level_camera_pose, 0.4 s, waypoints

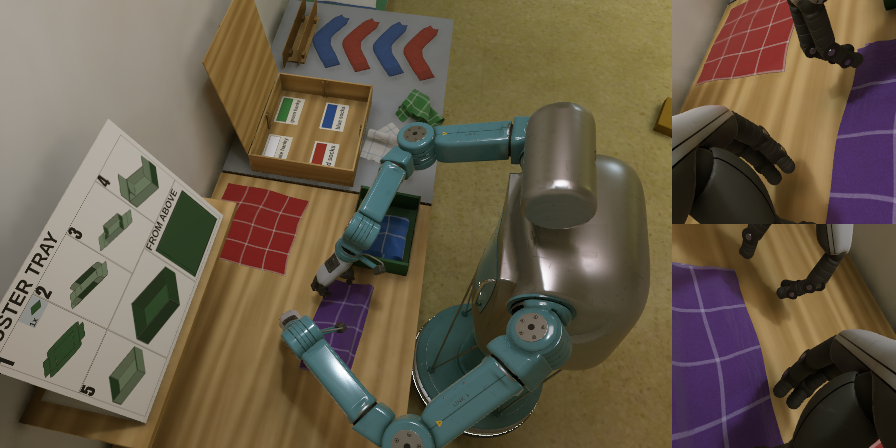R 1 1190 536, 18 98 5, -91 19 -36, 47, tips 15 16 124, 21 78 125, 4 78 125. L -89 1190 394, 12 98 -15, 54 -19 -82, 47, tips 15 -16 124, 21 -78 126, 4 -78 125. Base. Camera 1256, 0 85 52, 100 0 0
R500798384518598505409519464047t500500500i500500500m500500500 L478798349512598485554481418047t500500500i500500500m500500500 B500500500

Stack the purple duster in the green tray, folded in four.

R508798374505600505433507426047 L484798355502600494512493401047
